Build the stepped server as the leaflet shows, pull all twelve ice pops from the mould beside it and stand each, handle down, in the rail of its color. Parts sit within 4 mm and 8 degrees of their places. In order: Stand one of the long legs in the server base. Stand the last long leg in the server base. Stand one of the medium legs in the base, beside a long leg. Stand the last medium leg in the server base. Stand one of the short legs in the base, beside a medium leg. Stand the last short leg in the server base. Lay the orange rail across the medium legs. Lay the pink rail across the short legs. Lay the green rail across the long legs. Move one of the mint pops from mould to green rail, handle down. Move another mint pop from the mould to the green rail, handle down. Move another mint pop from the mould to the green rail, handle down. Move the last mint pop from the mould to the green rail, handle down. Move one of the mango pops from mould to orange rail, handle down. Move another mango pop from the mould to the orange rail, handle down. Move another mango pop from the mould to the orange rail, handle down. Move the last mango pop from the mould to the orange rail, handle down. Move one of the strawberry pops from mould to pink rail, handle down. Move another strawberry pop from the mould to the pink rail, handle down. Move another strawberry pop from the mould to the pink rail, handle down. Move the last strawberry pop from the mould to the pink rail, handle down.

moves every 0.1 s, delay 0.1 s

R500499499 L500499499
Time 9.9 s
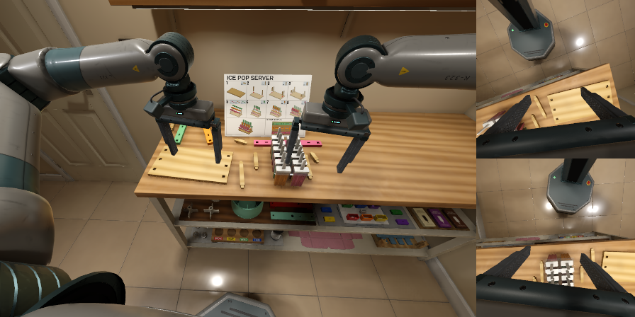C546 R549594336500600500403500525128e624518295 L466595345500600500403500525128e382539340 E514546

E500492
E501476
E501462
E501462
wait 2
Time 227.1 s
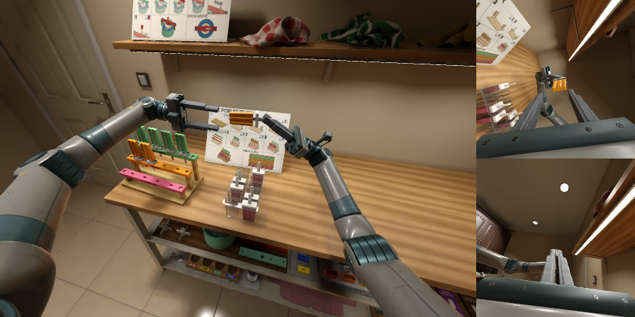C536 R519563394418444512517497599004e579616301 L480567400598504479502400493064e382574336 E514537

L513497496
hold
hold
hold
hold
hold
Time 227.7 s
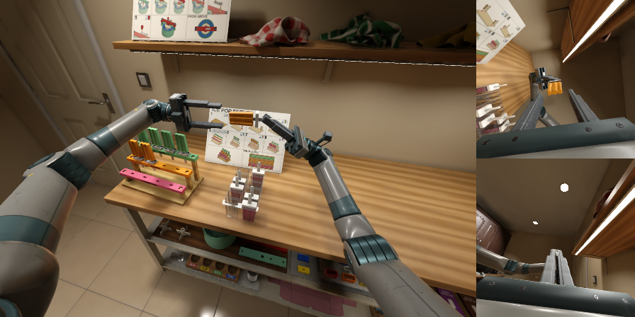C536 R519563394418444512517496599004e579616301 L484565400598499479498400496064e384576337 E514537

R501498497
R501497497
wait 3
L509499497
L519499496499500500500
L533499493
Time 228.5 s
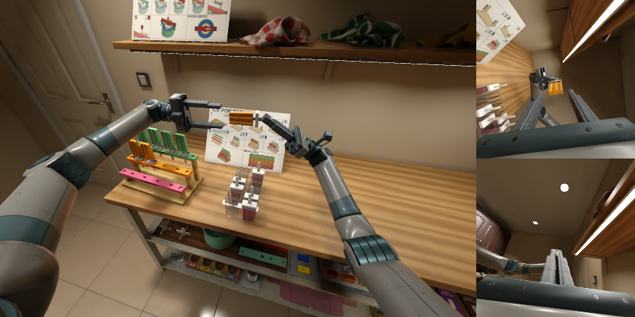C536 R519562393418444512517497599004e579616301 L484565400598499479498400496064e384576337 E514537

L542499490
L547498488
L547498488
L541498490e518499510
L532499492e516499509
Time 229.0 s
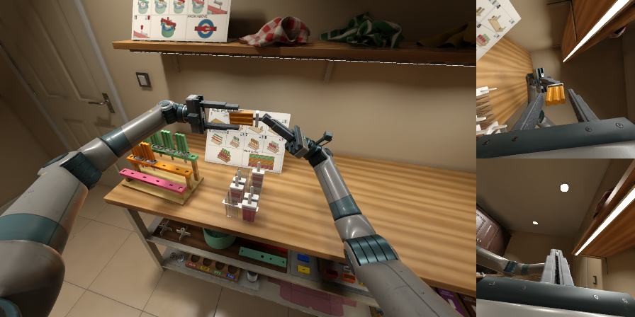C536 R519562393418444512517496599004e579616301 L500565397598499479498400497064e389578339 E514537

L519498495
L509499496
hold
L500499498500500500492
hold
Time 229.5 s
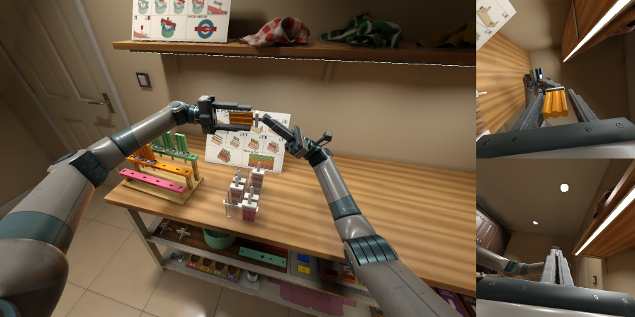C536 R519562393418444512517496599004e579616301 L509565395598499479498400497064e392578341 E514537

hold
hold
L501499498500500500486
hold
hold
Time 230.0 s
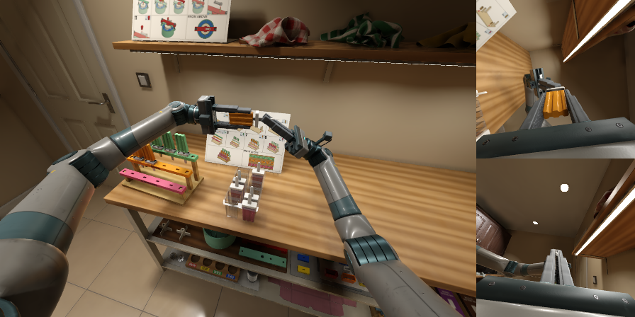C536 R519562393418444512516497599004e579616301 L508565395598498479498400497046e392578341 E514537

hold
R501499498501500500521
R500499498
R499499498 L500499499
R500498498500500500500 L498499499
R508498497 L493498500
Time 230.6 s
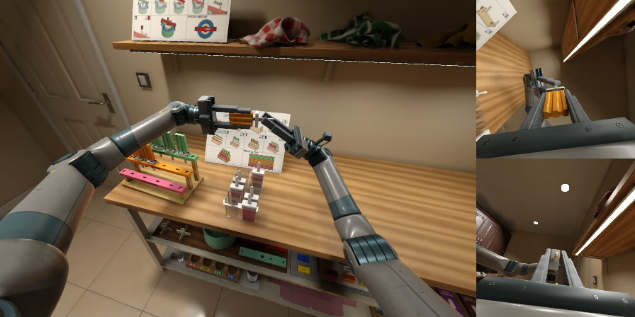C536 R518562393418444511516496599025e579616302 L508565395598498479498400498046e392578341 E514537

R516499495 L487499500500500501500
R521501493499500498500 L476503502501501505500
R520504491499500495500 L466509504502502510500
R509512488497501487500 L455520508503504520500
R498521485495502478500 L447529510504506529500
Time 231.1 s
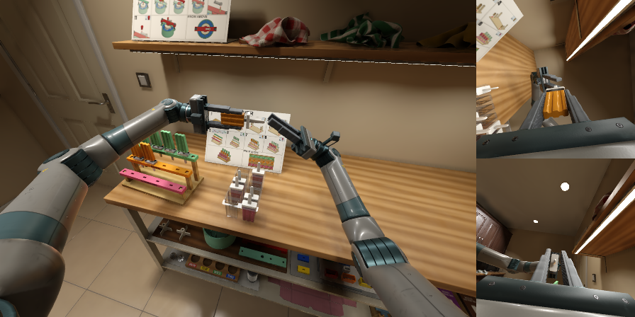C536 R525563392416447512516497599025e583616300 L499567397597505477505400496046e389576340 E514537

R488529481493502470500 L442534509504507536500
R483534479492502465500 L438535506504507540500
R481538477491502462500 L433531500504506541500
R481539476491503461500 L428526494504506541500
R482540476491503460500 L423521488504505541500
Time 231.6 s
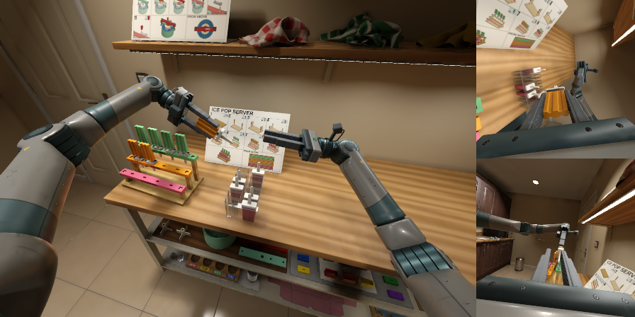C536 R518577384402492519519500598025e603612294 L473582400579554471553416488046e388559341 E514537

R484540475491503460500 L419518487506505540500
R485539475491503460500 L419519493509505539500e491468494
R487539475491503461500 L419522503512506538500
R488538475491502461500 L421525514516507537500
R491538476491503462500 L425527521518507535500
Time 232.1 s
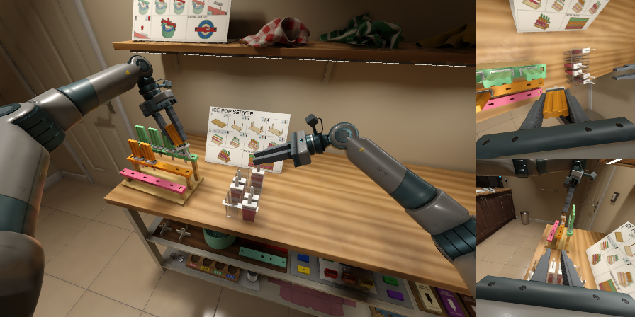C536 R511594374415549520524501597025e618590296 L439591399535591476588460475046e382545338 E514537

R493535479492503466500 L436527522517506530500
R495533482494502472500 L451526519514505523500
R497528488496501482500 L471523511509503514500
R499523493498500490500 L488520505
R501515497 L498512500
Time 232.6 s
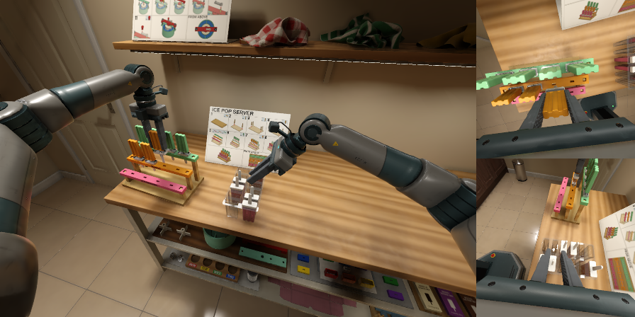C536 R508609367443581516527500596025e613573306 L416603407499600494593499464046e378543335 E514537

L502505499
hold
hold
hold
hold
hold
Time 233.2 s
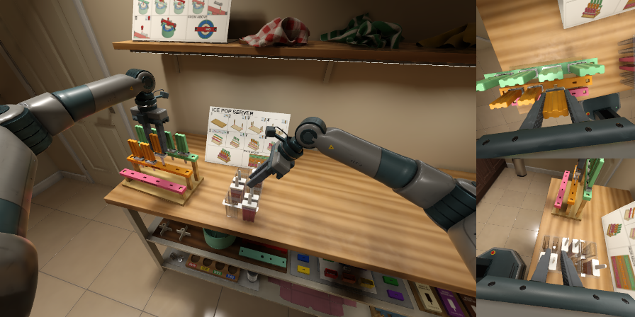C536 R508612367445582515527500596025e612573306 L416605407499600495593500464046e377545335 E514537

hold
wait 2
R500506498 L500501498500501501500
R500513498500501501500 L500504498
R501525498 L501507498
R501532498 L501507499
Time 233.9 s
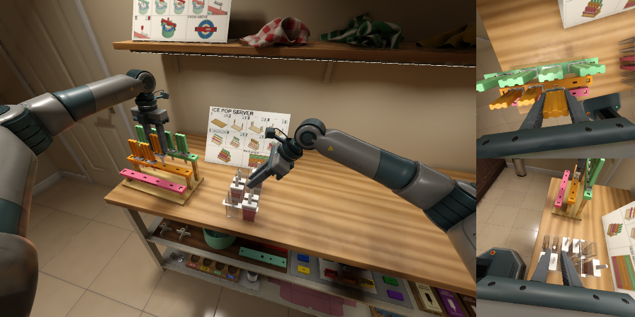C536 R508614367445582515527500596025e612575306 L416606407498600495593500463046e378545335 E514537

R501532498 L501505499501500500500
R501525499
R501514499
hold
hold
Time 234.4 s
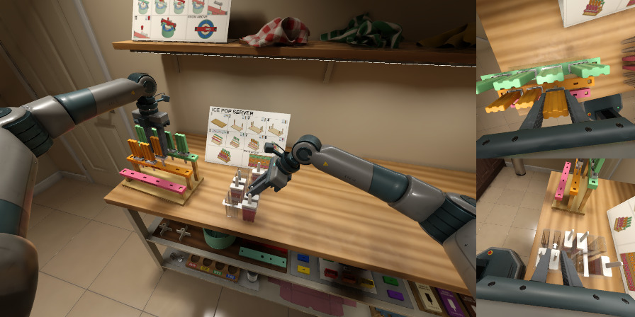C536 R508626366444582516528500596025e612582304 L416609407498600496593500463046e377546335 E514537

hold
R501499499500500500474 L501505498
L501512498
L501522498
L500527499
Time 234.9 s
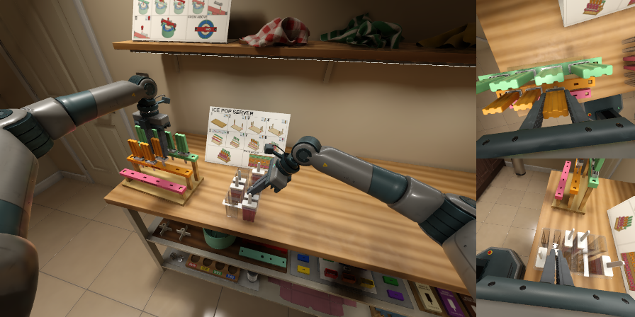C536 R508626367444582516528500596005e612582304 L416611407498600496593500463046e377547335 E514537

L500525498
L500518499
L501509498
R500499498500500500500
hold
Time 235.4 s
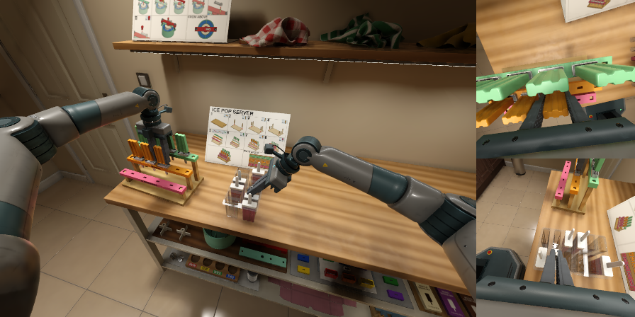C536 R508626367444582516528500596004e612582304 L416620407498600496593500463046e377551335 E514537

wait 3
L501499499500500500514
hold
R501499499500499500500 L501498499
L501496498
L501490498
